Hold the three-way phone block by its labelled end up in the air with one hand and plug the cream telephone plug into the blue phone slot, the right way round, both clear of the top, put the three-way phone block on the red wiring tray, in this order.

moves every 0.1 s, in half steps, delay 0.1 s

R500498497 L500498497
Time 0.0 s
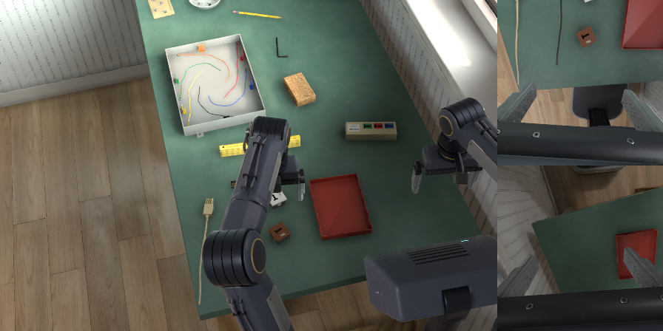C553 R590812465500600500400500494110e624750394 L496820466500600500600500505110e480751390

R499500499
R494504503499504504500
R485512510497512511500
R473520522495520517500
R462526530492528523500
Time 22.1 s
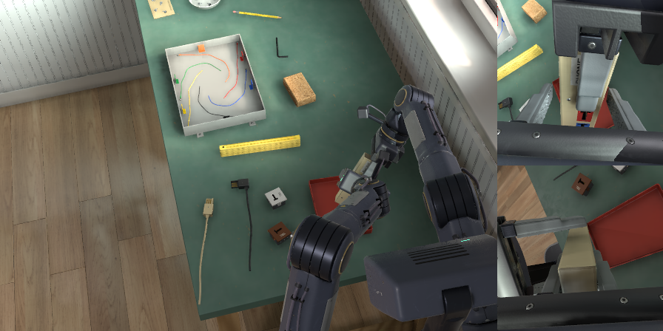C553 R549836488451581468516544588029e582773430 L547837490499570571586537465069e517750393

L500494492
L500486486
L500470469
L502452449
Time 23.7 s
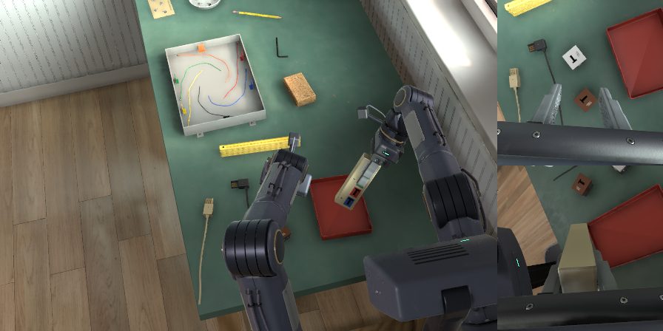C553 R549836488451581468516544588029e582773430 L499840488495592539595516473047e488750394

L406542520477488495500
L404546521479488496500
L407550521480488495500
L408554520480488495500
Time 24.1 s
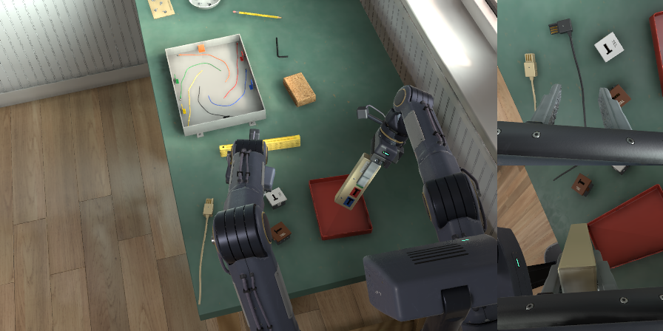C553 R549836488451581468516544588029e582773430 L479849493496597524598509480047e483757406

L413560518480490495500
L418566518482490496500
L425566517483490497500
L431562514483490497500
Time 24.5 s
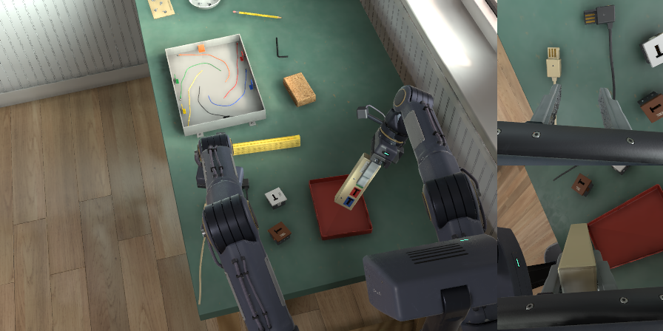C553 R549836488451581468516544588029e582773430 L461862497499600509599502487047e476770419

L444550512487492499500
L462534508493496499500
L480516503497498500500
hold
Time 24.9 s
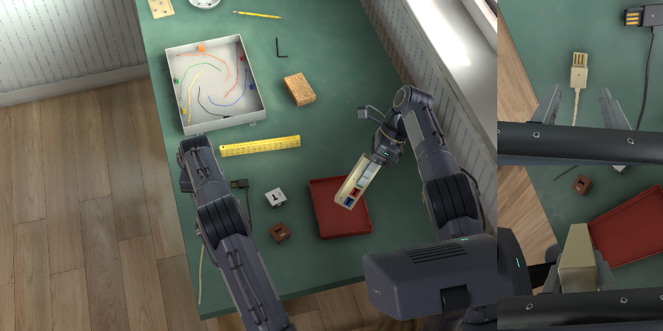C553 R549836488451581468516544588029e582773430 L451872500500600501600500491047e471784428

hold
L501498499500500500500
hold
hold
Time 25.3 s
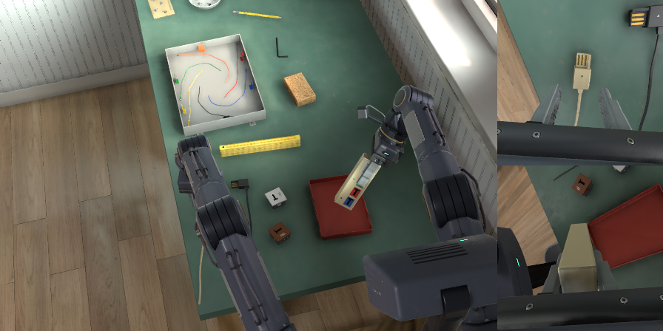C553 R549836488451581468516544588029e582773430 L450873500500600500600500491047e471785429

L501506499
L503518497
L504536499
L504544499
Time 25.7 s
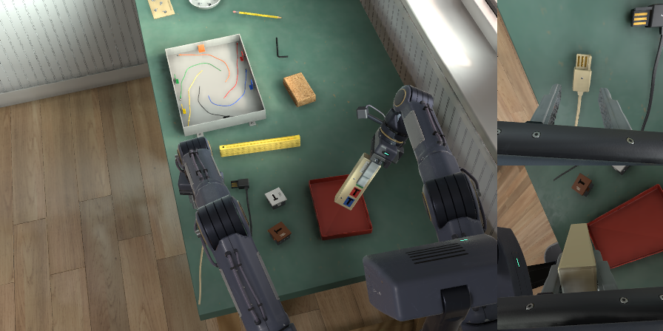C553 R549836488451581468516544588029e582773430 L450875500500600500600500491047e471786430

L503540497
L501526496
L501512499
hold
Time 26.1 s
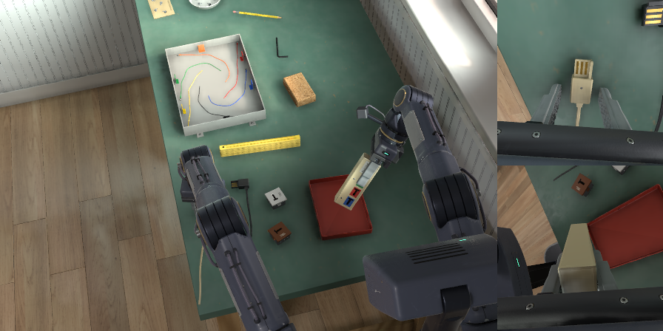C553 R549836488451581468516544588029e582773430 L450883499500600500600499491047e470789431

hold
L503496497499500501460
L503496497499500501460
L501498499501500501460
hold
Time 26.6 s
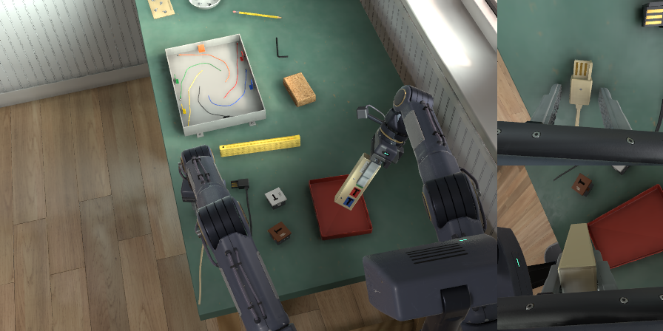C553 R549836488451581468516544588029e582773430 L451883500500600499600500491047e471790432

L500498497500500500462
hold
hold
hold
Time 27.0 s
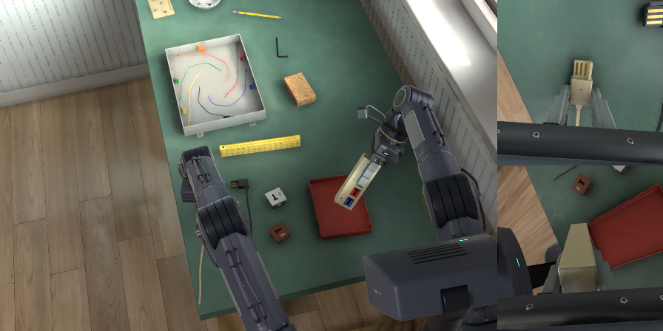C553 R549836488451581468516544588029e582773430 L450883500500600500600500491024e471790432

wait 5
L504496499
hold
hold
hold
R496498499501502501500 L500488497
R490498499 L499472496
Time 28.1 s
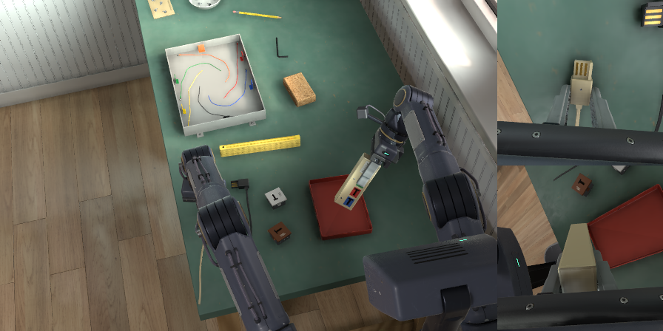C553 R549836488451581468516544588029e582773430 L451883500500600500600500491024e471790432

R482498499503500506500 L497446492
R472498500503500511500 L501426484499500499500
R459500502503500514500 L521414473496498490500
R451500502504500515500 L546418461488496480500
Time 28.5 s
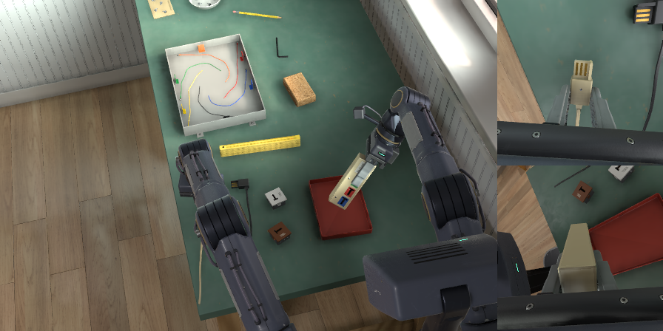C553 R544836489448580470515544589029e581773429 L450873498500600500600500491024e471784428

R441500504507500518500 L569432452484492471500
R436500505509502520500 L586444446481490465500
R434502505507502521500 L594450444478490462500
R435500504506502520500 L597450444478490462500
